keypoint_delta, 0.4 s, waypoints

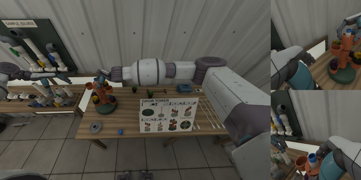R -281 481 484, -65 74 -14, -21 0 98, 52, tips 22 22 153, 30 95 155, 6 94 154. L -560 503 460, 38 90 -20, -47 0 -88, 119, tips 22 14 152, 30 -130 154, 6 -130 154. Base. Camera 785, 0 75 66, 100 0 0

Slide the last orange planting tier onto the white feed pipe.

R500509499497499516503499486t502525495i500482497m501490498 B500500500
